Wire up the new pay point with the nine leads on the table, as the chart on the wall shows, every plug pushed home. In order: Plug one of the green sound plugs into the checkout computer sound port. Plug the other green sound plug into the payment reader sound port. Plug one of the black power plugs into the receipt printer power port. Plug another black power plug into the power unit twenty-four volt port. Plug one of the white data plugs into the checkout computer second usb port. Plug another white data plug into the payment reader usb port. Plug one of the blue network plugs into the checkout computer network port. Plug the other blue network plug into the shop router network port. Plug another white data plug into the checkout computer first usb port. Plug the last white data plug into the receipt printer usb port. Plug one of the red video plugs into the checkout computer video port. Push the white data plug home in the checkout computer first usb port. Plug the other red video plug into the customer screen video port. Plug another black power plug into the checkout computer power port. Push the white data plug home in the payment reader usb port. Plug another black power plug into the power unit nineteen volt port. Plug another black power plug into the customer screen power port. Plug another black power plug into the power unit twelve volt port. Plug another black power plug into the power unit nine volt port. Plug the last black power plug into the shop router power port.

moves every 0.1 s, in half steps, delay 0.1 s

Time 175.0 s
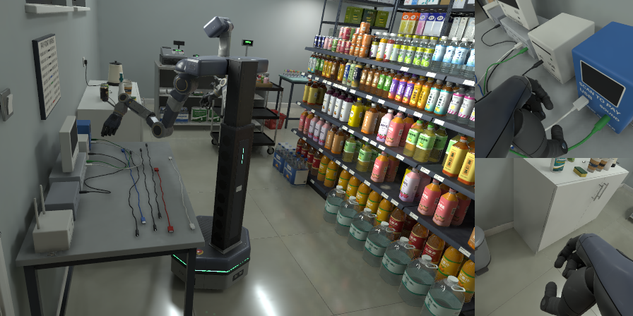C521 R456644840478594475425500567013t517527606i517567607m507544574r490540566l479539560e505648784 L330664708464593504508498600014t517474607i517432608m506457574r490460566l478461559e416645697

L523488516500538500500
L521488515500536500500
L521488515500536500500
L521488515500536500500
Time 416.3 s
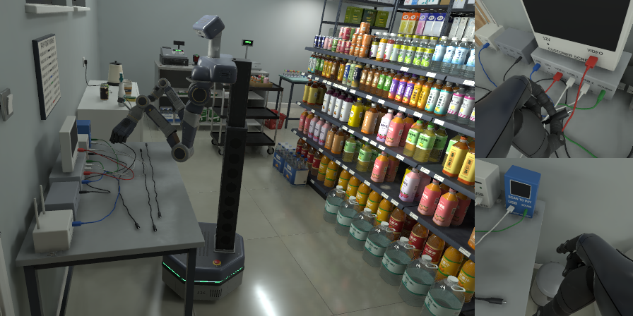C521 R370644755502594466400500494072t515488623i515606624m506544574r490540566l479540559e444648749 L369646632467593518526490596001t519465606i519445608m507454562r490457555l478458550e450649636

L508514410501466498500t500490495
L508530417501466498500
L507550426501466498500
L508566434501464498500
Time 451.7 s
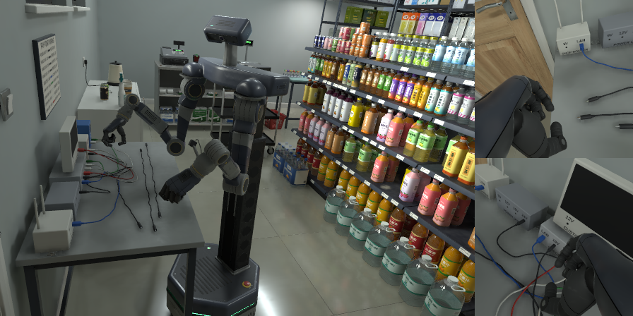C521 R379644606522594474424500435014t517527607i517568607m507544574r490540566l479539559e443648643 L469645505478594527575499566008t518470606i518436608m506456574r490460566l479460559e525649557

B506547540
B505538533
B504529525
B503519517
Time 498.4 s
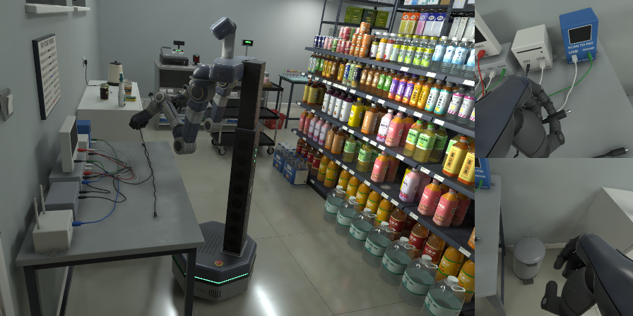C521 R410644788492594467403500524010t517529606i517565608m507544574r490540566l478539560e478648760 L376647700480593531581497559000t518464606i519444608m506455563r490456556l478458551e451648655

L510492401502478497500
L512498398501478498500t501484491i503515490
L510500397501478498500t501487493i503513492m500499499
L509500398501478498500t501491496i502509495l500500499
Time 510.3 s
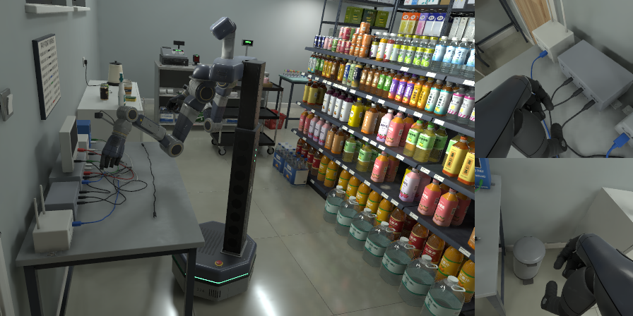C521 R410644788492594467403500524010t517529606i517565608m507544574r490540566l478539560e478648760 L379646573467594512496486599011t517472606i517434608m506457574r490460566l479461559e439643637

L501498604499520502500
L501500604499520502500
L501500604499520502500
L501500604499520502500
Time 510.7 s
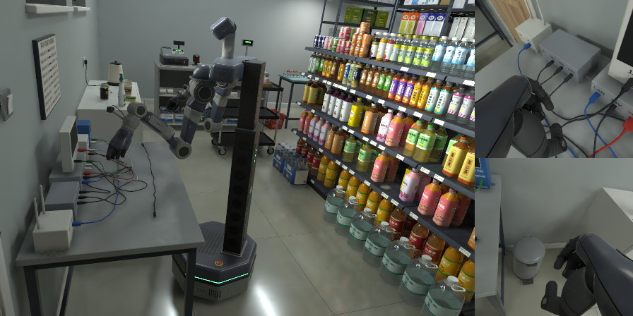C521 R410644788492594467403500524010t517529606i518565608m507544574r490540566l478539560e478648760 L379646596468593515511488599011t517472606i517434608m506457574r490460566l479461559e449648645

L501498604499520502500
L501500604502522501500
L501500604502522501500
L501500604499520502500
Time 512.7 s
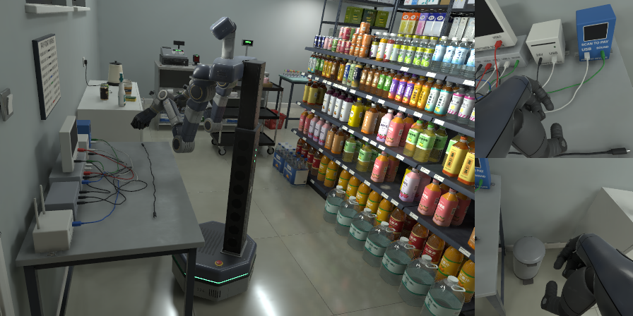C521 R410644788492594467403500524010t517529606i517565608m507544574r490540566l478539560e478648760 L380650709479593529577497564011t517472606i517434608m506457574r490460566l479461559e448647659

L503576557499520502500
L503586551499520502500
L501590550500520503500
L501584547500518503500
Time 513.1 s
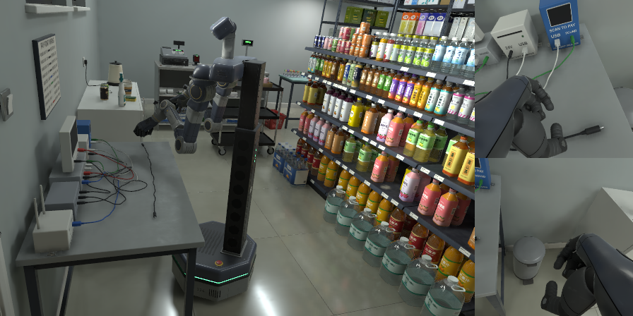C521 R410644788491594467403500524010t517529606i518565608m507544574r490540566l478539560e478648760 L380668722482593531585499552011t517472606i517434608m506457574r490460566l479461559e452648657

L502550528500512503500
L503516507
hold
hold
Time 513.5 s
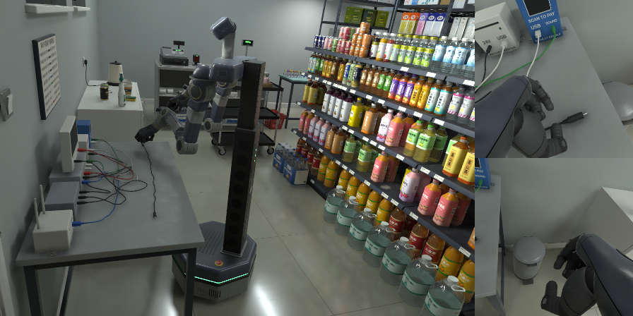C521 R410644788491594467403500524010t517529606i518565608m507544574r490540566l478539560e478648760 L380675726483593532588500547011t517472606i517434608m506457574r490460566l479461559e453648657

hold
hold
L500500497
L501498496
L501498496
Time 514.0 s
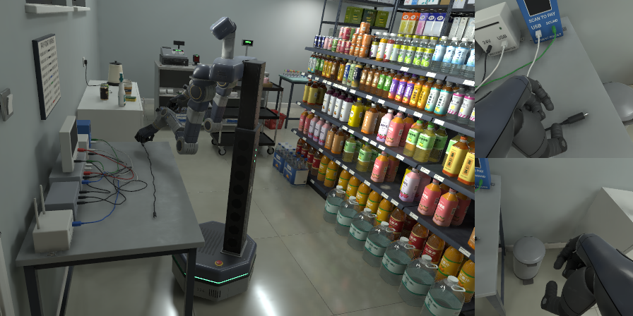C521 R410644788492594467403500524010t517529606i518565608m507544574r490540566l478539560e478648760 L380675725483593532588500548011t517472606i517434608m506457574r490460566l479461559e453648657

hold
hold
L493518517500502500500
L484536533498504499500
L486542529
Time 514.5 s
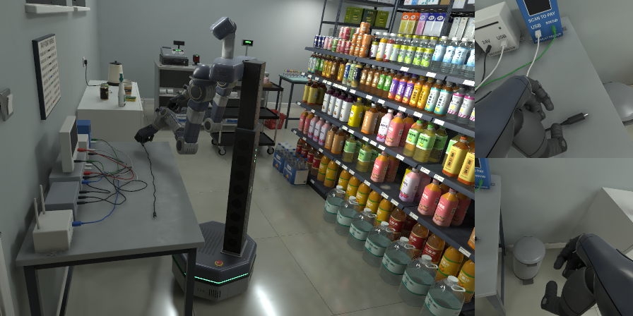C521 R410644788491594467403500524010t517529606i518565608m507544574r490540566l478539560e478648760 L379678728483593532588500547011t517472606i517434608m506457574r490460566l479461559e450648659

L493540517500502500500
L498532506
L500522500
L502516497
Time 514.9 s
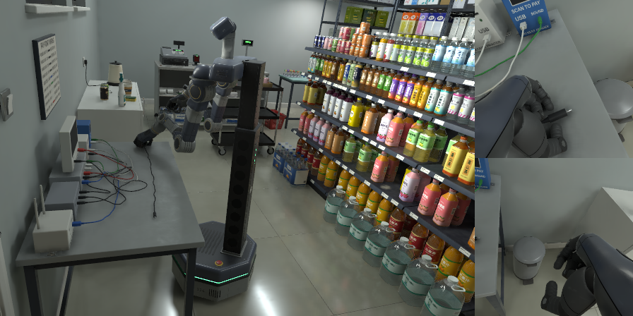C521 R410644788491594467403500524010t517529606i518565608m507544574r490540566l478539560e478648760 L376685731484593532589500545011t518471606i518434607m506457574r490460566l479461559e449647660

Lt500496501i500504501
hold
Li500504501
Li500504501
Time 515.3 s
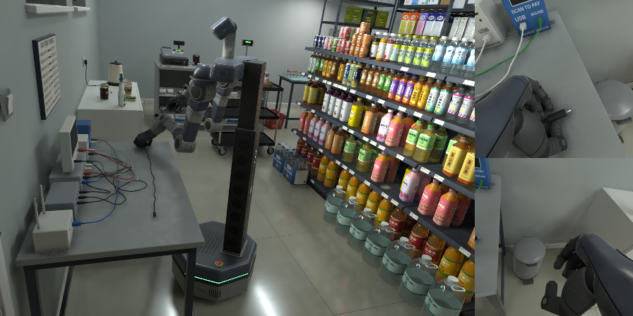C521 R410644788491594467403500524010t517529606i518565608m507544574r490540566l478539560e478648760 L376685731483593532589500545006t518469606i518437607m506457574r490460566l479461559e449647660

Lt499498501i500504501
Li500504501
Lt499497501i500504501
Li500504501
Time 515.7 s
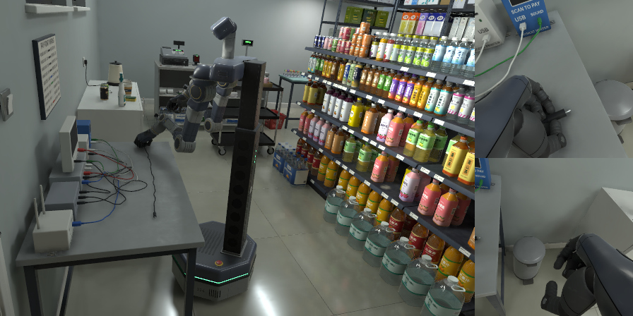C521 R410644788491594467403500524010t517529606i518565608m507544574r490540566l478539560e478648760 L376685731483593532589500545002t518467606i518441607m506457574r490460566l479461559e449647660

Lt499500501i500500501
Lt500495497i501505497m500500499r500500499l500500499
Lt501487493i503512493m500500497r500500497l500500498
Lt501482490i503516490l501500497
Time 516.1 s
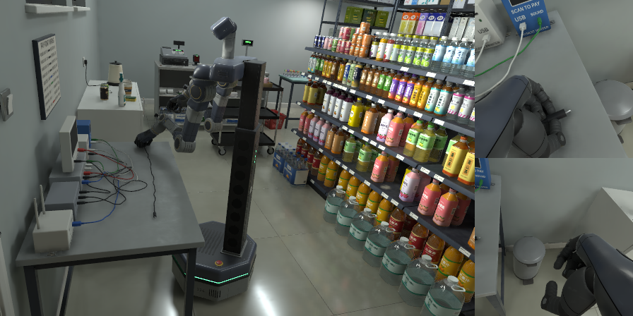C521 R410644788491594467403500524010t517529606i518565608m507544574r490540566l478539560e478648760 L376685731483593532589500545000t519465605i519443606m506457573r490460565l479461559e449647660

L504506495t501484492m500500497r500500497
L504494495t501483491i497516490m500500497r500500497l501499498
L504470495t502483491i501516490m500500497l501499498
L502438497t503485492i502515492m500500497r500500497l500500498
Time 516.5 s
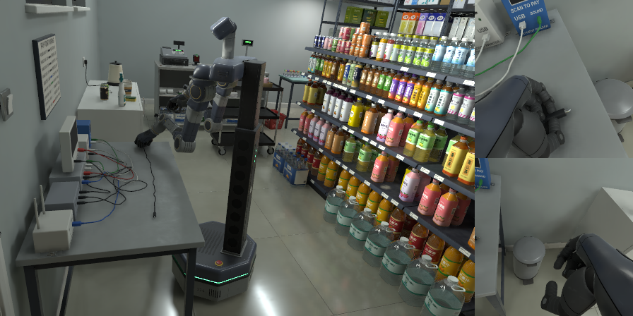C521 R410644788492594467403500524010t517529606i518565608m507544574r490540566l478539560e478648760 L377684731484594532589500546000t518464605i520444606m506457569r490460561l479460556e449647660

L501420498t502489495i501511495m500500497l500500498
L503414500t502492496i501508496m500500497r500499497l500500498
L500412500t502490495i502509495m500500497r500499497l500499498
L500414500t502488493i503511493m500500497l500499498
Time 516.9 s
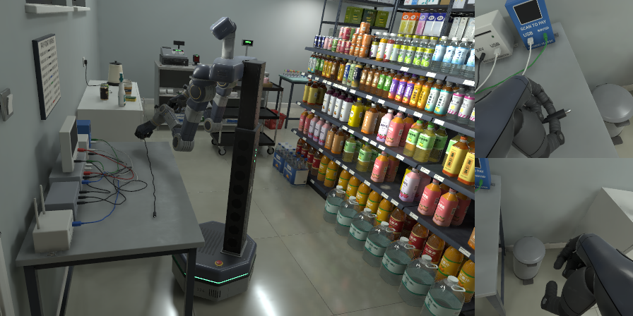C521 R410644788491594467403500524010t517529606i518565608m507544574r490540566l478539560e478648760 L377667731484593532589500546000t518464606i519444607m506457565r490459558l479460553e445645663

L501414498t502486492i503513492m500499498r500499498e463482520
L501414498t501488493i502511493l500499499e460480521
L501432498t502486492i503513492m500499499r500499499
L503468500t501490495i500510494m500499499r499499499l500499499
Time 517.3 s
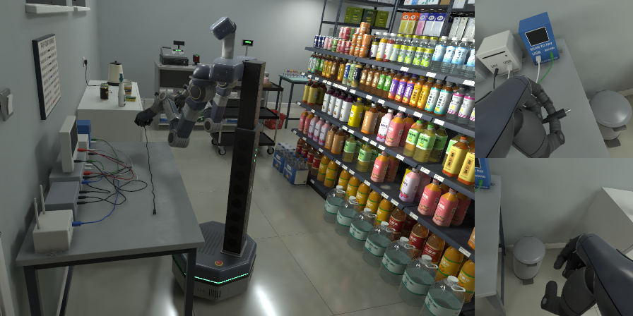C521 R410644788492594467403500524010t517529606i518565608m507544574r490540566l478539560e478648760 L376648731484593532589500546000t518464605i523444607m506456563r490458556l478459551e438642667

Lt502493496i497507496
Li501506497r499499499
Lr500499500
hold
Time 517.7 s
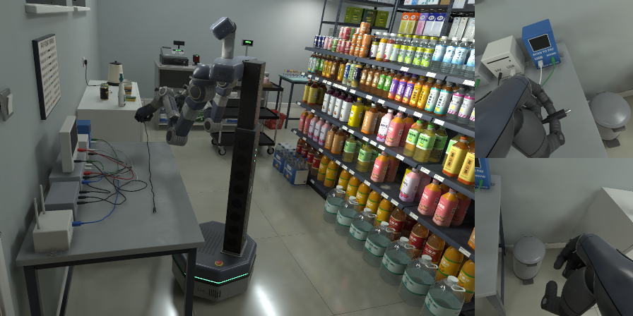C521 R410644788492594467403500524010t517529606i517565608m507544574r490540566l478539560e478648760 L377646731484594532589500546000t518465605i519444607m506455562r490457555l478458550e438641668

hold
hold
hold
B499503503
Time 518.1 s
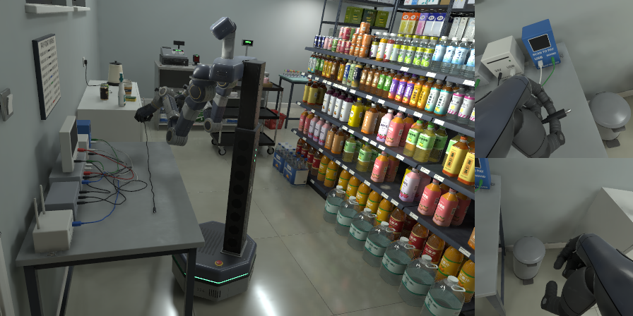C521 R410644788491594467403500524010t517529606i518565608m507544574r490540566l478539560e478648760 L377646731484594532589500546000t518465605i519444607m506455562r490457556l478458550e438641668

B495513515
B489526531
B483538546
B479547556
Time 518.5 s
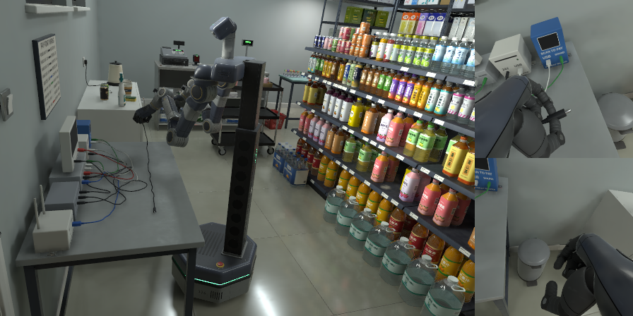C521 R406644776494594465402500518010t517529606i517565608m507544574r490540566l478539560e475648747 L376647717482594530586500551000t518465605i519444607m506455562r490457556l478458550e442642651

B478551560
B479549558
B481543551
B485533540
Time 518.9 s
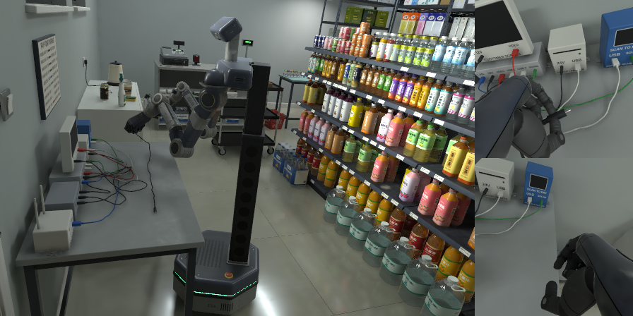C521 R398643732500594466400500500010t517529606i518565608m507544574r490540566l478539560e471648719 L379646669477593527575499566000t519465605i519444607m506455562r490457556l478458550e455642620

B491519524
hold
hold
hold
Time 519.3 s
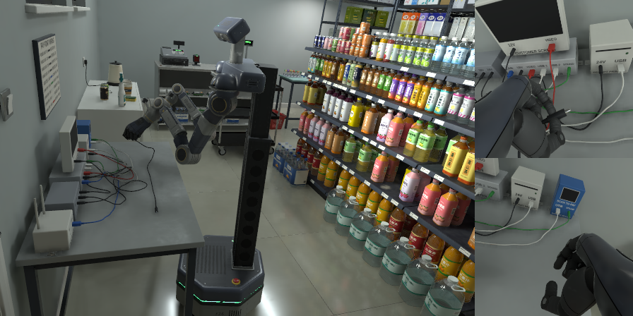C521 R398643719502594466400500495010t517529606i518565608m507544574r490540566l478539560e471648713 L383646654475593526572500570000t519465605i519444607m506455562r490457556l478458550e459641613

hold
hold
hold
hold
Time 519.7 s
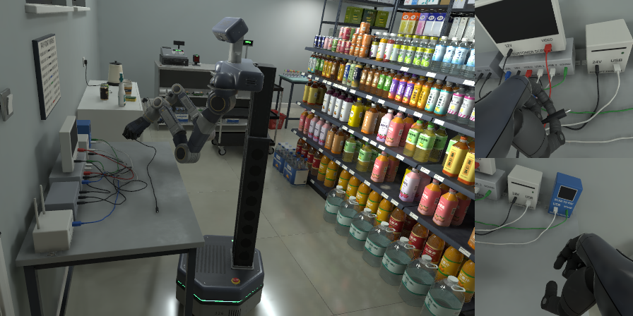C521 R398644720502594466400500495010t517529606i518565608m507544574r490540566l478539560e471648713 L382646655475593526572500570000t519465605i519444607m506455562r490457556l478458550e459642613

hold
hold
hold
hold
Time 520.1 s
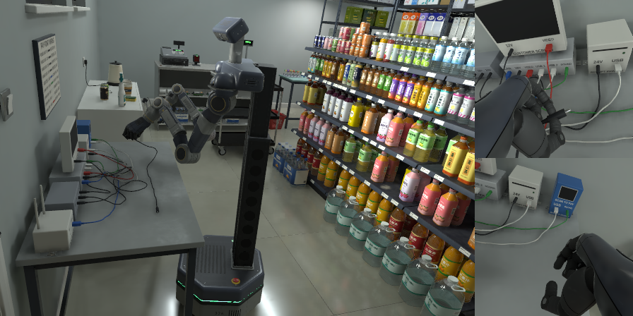C521 R398644720502594466400500495010t517529606i517565608m507544574r490540566l478539560e471648713 L382646655475594525572500570000t519465605i519444607m506455562r490457556l478458550e459641613

hold
hold
hold
hold
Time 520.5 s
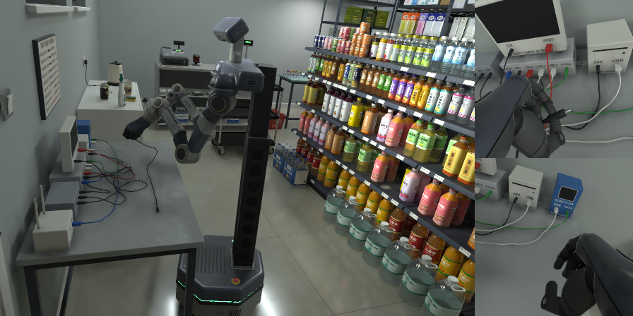C521 R398644720502594466400500495010t517529606i518565608m507544574r490540566l478539560e471648713 L382646655475594525572500570000t519465605i519444607m506455562r490457556l478458550e459641613

hold
L506498457501490498500
L509498415501480498500
L510498397504478498500
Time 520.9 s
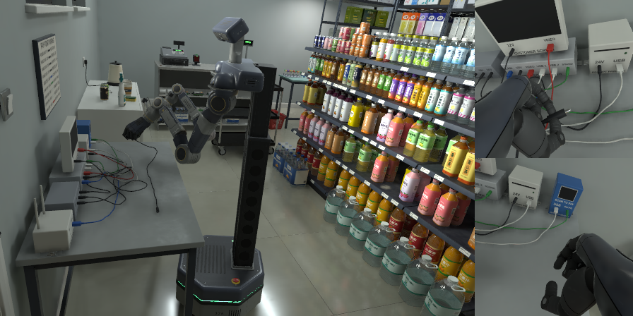C521 R398644720502594466400500495010t517529606i518565608m507544574r490540566l478539560e471648713 L383646649475594524568499574000t519465605i519444607m506455562r490457556l478458550e462643610

L511498399504478498500t502492496i502508495
L510498401502478497500t501493497i501507496
L510500401502478497500
L510500401501478498500
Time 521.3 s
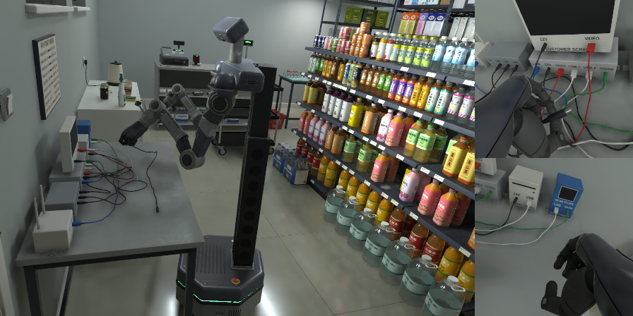C521 R398644720502594466400500495010t517529606i518565608m507544574r490540566l478539560e471648713 L384646627473593523555496584001t519465605i519444607m506455562r490457556l478458550e468646606

L510498401501476498500
L510498401502476497500
L511500402502476497500
L510500404501478498500
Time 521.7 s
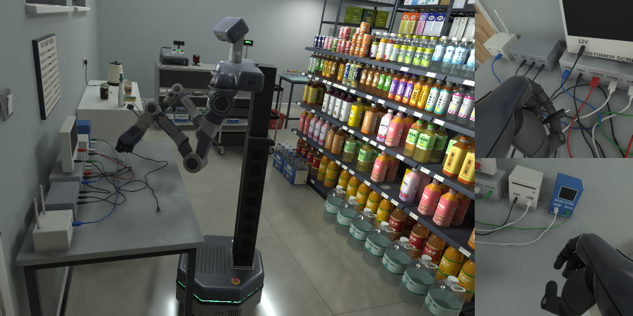C521 R398644720502594466400500495010t517529606i518565608m507544574r490540566l478539560e471648713 L386646605471594520539493592001t519465605i519444607m506455562r490457556l478458550e470646603

L509498403501478498500
L510498401502478497500
L510500401502476497500
L509500403501476498500e489494477
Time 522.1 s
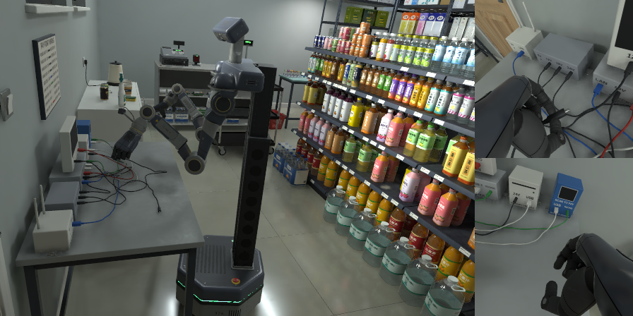C521 R398644720502594466400500495010t517529606i518565608m507544574r490540566l478539560e471648713 L388646584470594516523490597001t519465605i519444607m506455562r490457556l478458550e470646600

L510498404501478498500
L510498404502478497500
L509502405502476497500
L508516410501476498500
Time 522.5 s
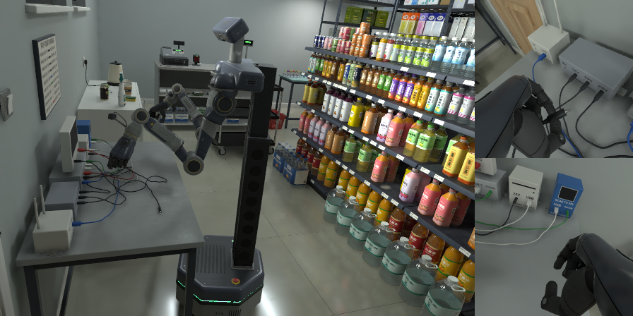C521 R398644720502594466400500495010t517529606i518565608m507544574r490540566l478539560e471648713 L389646562469594513505488599001t519465605i519444607m506455562r490457556l478458550e466644595

L508532417501478498500t501491496i501508496
L510552428501478498500
L508566437501478498500t502489495i502509494
L505572442501476498500t502488494i503511493
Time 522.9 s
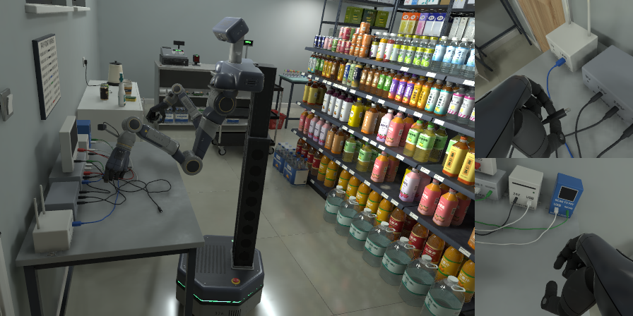C521 R398644720502594466400500495010t517529606i518565608m507544574r490540566l478539560e471648713 L391655544469595509488486598000t519465605i519444607m506455562r490457556l478458550e466644593

L500572448501476498500t502486493i503513492
L492568463501478498500t501484492i503514491
L486560478501480498500t502483490i504516489
L490534490501486498500
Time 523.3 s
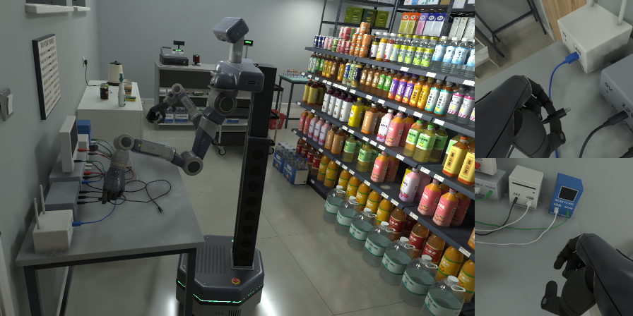C521 R398644720502594466400500495010t517529606i517565608m507544574r490540566l478539560e471648713 L390671534469595506472485595000t519464605i519444607m506455562r490457556l478458550e464643592

Lt502482490i504518489
Lt502483491i504516490
Lt501488494i502512493r500499499
Lt501492497i502508496
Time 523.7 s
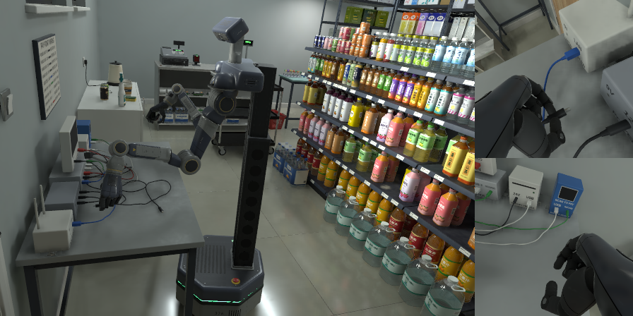C521 R398644720502594466400500495010t517529606i518565608m507544574r490540566l478539560e471648713 L389674533470595505467485593000t519464606i519444607m506455562r490457556l478458550e463642591

L502500501i501509495
hold
L503500502t501491496
hold
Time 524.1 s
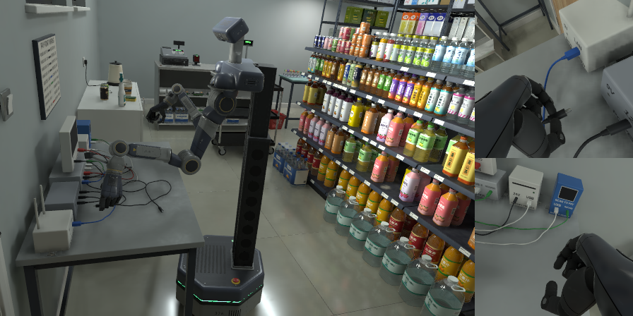C521 R398644720502594466400500495010t517529606i518565608m507544574r490540566l478539560e471648713 L389674534470595505467485593000t519465607i519444608m506455562r490456555l478458550e464642592

L502498501
hold
hold
L479502492500504503500
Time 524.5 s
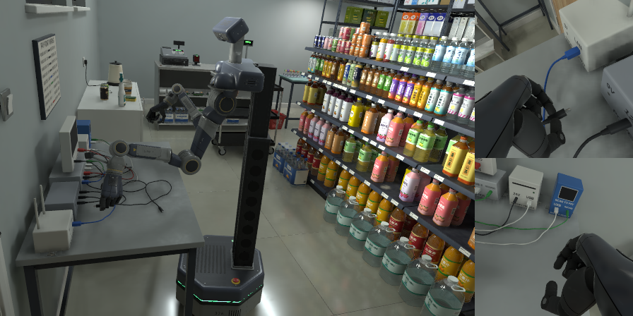C521 R398644720502594466400500495010t517529606i518565608m507544574r490540566l478539560e471648713 L389674534470595505467485593000t519465607i519444608m506455562r490456555l478458550e464642592

L456506483500508503500
L451506482500508503500t501490495r500501501l500500501
L459504485500508503500t501488493i502511493
L468502489t502486492i503513492
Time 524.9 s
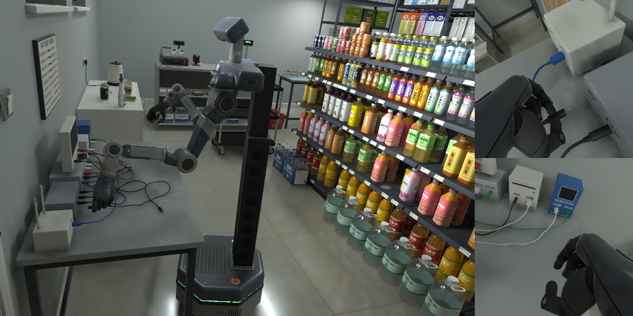C521 R398644720502594466400500495010t517529606i518565608m507544574r490540566l478539560e471648713 L380676531468595507473484595000t519464606i519444608m506455562r490457556l478458551e457638588

L476498492t502484491i502515490
Lt502485492i501514491
L498498499t501490495i501510494r500499499l501500499
Lt501492496i501508495
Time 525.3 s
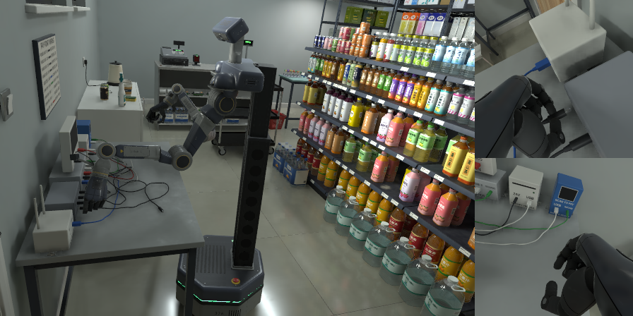C521 R398644720502594466400500495010t517529606i518565608m507544574r490540566l478539560e471648713 L375676529468595507474484595000t519464606i519444608m506455562r490457556l478458551e454636587

hold
hold
hold
L500498503501502498500
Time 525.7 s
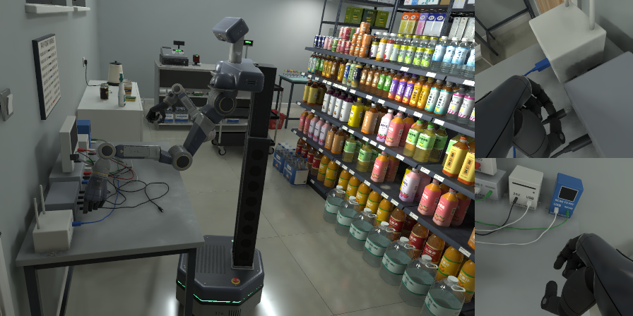C521 R398644720502594466400500495010t517529606i518565608m507544574r490540566l478539560e471648713 L375676529468594507474484595000t519464606i519444608m506455562r490456555l478458550e454636587

L499498502503502500500
L497498500
L497498498500500500500
L497498498
